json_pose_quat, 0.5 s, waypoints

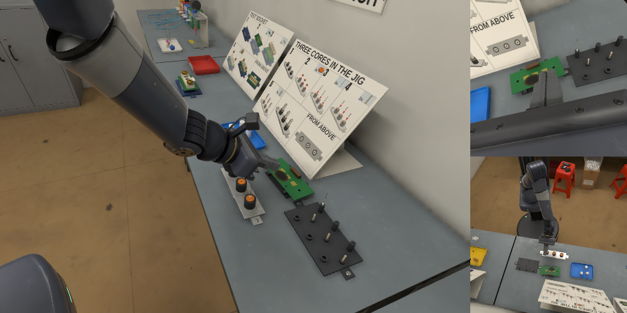R 615 99 135, 80 -23 -55, -27 -96 0, 0. Base. Camera 288 -196 516, 46 62 -64, 82 -57 3
{"arm": {"position": [0.615, 0.099, 0.135], "rotation": [0.067, 0.871, -0.121, 0.471], "gripper": 0.000}, "base": [0.000, 0.000, 0.000]}

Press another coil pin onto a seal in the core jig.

{"arm": {"position": [0.581, 0.171, 0.114], "rotation": [0.064, 0.872, -0.113, 0.472]}}
